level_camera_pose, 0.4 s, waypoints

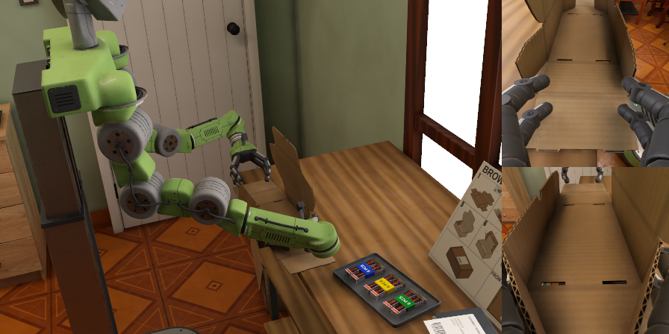R 34 1029 1555, -29 41 87, 95 0 32, 126, tips 18 -78 141, 18 72 144, -18 77 143, -18 -82 140. L -76 1018 1862, 28 47 -84, -95 0 -32, 79, tips 18 48 147, 18 -48 147, -18 -48 147, -18 49 146. Base. Camera 1842, -4 46 89, 100 8 0
R508757639471541587595500532126t500500500i500500500m500500500r500500500 L481755715528547416405500468079t500500500i500500500m500500500r500500500 B500500500

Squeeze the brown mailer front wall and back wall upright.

R508758639470541586595500532126t500489494i500513494m500503499r500501500 L481755716528547417405500468079
